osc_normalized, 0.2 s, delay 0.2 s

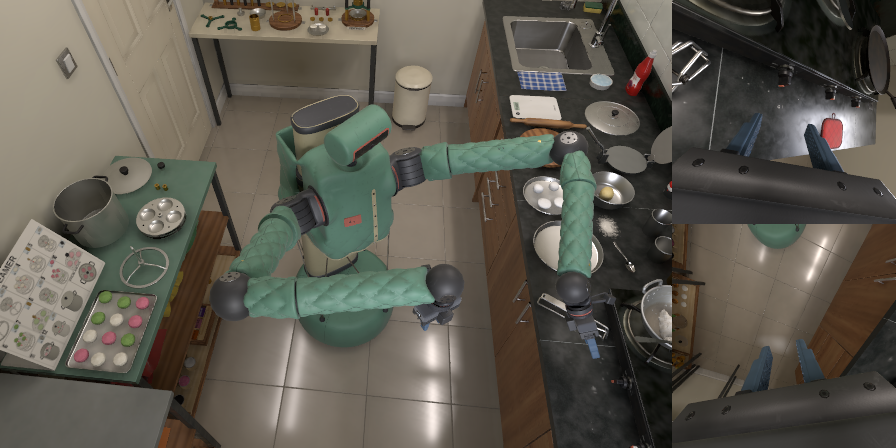R 679 -102 1133, 0 0 -100, 0 100 0, 34. L 916 332 958, 65 9 -75, 65 -59 49, 60. Base. Camera 1034 -557 2274, -54 27 -80, 48 88 -2

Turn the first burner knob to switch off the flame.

[0.003, 0.003, -0.001, 0.000, 0.000, 0.000, 0.38, 0.108, 0.071, -0.142, -0.027, -0.048, 0.063, -0.09, 0.000, 0.000, 0.000]
